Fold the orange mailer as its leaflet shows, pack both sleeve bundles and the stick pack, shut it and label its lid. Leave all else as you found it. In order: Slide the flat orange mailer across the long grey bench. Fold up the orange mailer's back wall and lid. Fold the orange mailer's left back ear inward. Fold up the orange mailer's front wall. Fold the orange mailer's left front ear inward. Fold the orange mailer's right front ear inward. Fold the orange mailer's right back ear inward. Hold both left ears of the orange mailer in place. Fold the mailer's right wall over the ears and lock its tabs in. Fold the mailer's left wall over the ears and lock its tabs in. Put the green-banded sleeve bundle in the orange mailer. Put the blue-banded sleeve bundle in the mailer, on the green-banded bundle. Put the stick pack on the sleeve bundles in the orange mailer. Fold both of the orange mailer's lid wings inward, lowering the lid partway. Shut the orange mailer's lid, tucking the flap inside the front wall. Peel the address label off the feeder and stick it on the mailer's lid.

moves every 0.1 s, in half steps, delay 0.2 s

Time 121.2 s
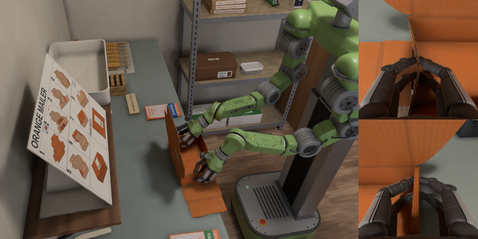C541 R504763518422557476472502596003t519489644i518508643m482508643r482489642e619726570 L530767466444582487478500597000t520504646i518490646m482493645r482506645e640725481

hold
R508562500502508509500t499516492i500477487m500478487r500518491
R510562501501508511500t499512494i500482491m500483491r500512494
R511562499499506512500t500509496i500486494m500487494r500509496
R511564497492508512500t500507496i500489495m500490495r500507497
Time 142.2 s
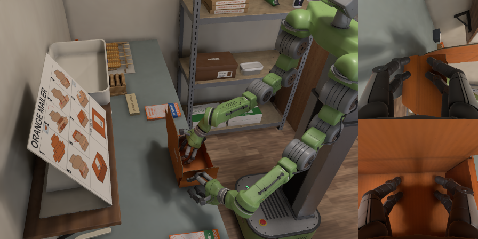C541 R511767500448585490479499598069t519457647i518542647m482543646r482457647e604713554 L522750447433541562489412546034t519525647i518475647m482475646r482524646e623715457

L489498547469500493500r500507500
L493504533463500492500t500502500i500497500m500498500r500509501
L496508524459500491500r500509502
L495512519459500491500t500502500m500498500r500508502
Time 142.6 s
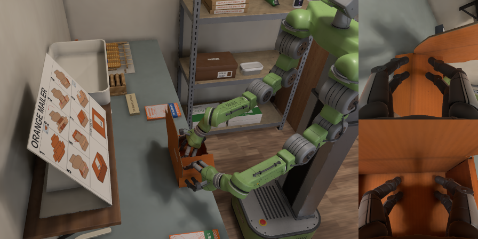C541 R511767500448585490479499598069t519457647i518542647m482543646r482457647e604713554 L519749457435553555486421560040t519528647i518472647m482472646r482527645e626715465

L495514517460500489500t500501500r500507502
L495520517458500488500r500504501
L496522515457500490500
L498526514457500490500r500500501
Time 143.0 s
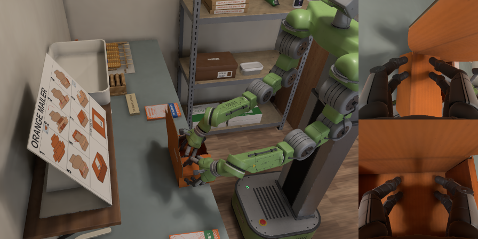C541 R511767500448585490479499598069t519457647i518542647m482543646r482457647e604713554 L519751461439570537481442579043t519530647i518471647m482470646r482534647e626714470

L499530512457500490500r500499500
L497534510458500488500t500497500i500502500r500501500
L498540506460500489500t500493498i500510498m500509498r500490498
L499542504459500491500
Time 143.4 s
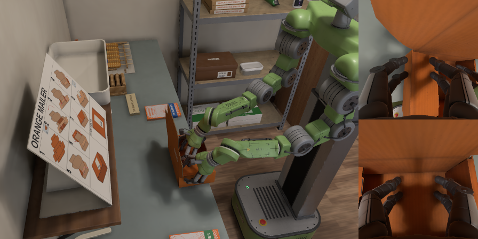C541 R511767500448585490479499598069t519457647i518542647m482543646r482456647e604713554 L518757463445583512478472594042t519529647i518471647m482470646r482536647e626715475

L502544501465500492500t500496499
Rr500490500 L502538501471500494500t500497500i500505499m500507499r500492499
L501526498483500495500t500497500i500506499m500507499r500493499
Rr500491501 L497512495t500494499i500509498m500509498r500490498
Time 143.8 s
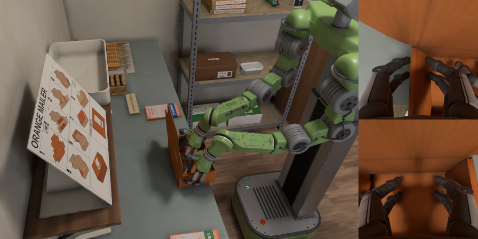C541 R511767500448585490479499598069t519457647i518542647m482543646r482456647e604713554 L518764463449586493478495597029t519523645i518478645m482476645r482528646e626717478

Rr500491501 L496506491t500495499i500510497m500510498r500491498
L496504491t500495499i500510497m500509498r500490498
L496502491t500496499i500509497m500508498r500491498
L498502491t500495498i500509497m500508497r500489497
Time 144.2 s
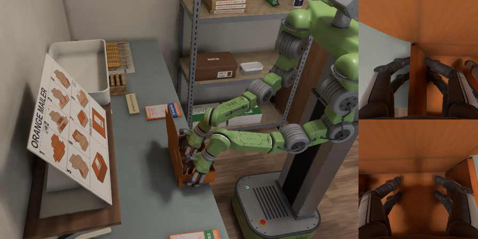C541 R511767500448585490479499598069t519457647i518542647m482543646r482456646e604713554 L518766462451586488477501597019t519518645i518482644m482482644r482523645e625717478

L498502491t500494498i500509497m500509497r500487496
Rr500492501 L500500494t500493497i500510497m500509497r500486496
L500500494i500511497m500510497r500485496
Rr500494501 Lt500492497i500512496m500511496r500484495
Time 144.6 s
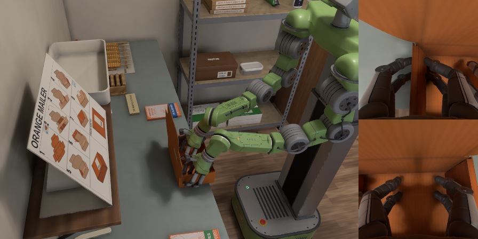C541 R510767500448585490480499598069t519457647i518542647m482543646r482455646e604713554 L518766461451586488478500597017t519517644i518484644m482484644r482523645e625717478

Rr500494502 Lt500491497i500513495m500512496r500483494
Rr500495502 Lt500490496i500514494m500513495r500482493
Lt500489496i500515494m500514495r500480493
Rr500495501 Lt500489495i500516493m500515493
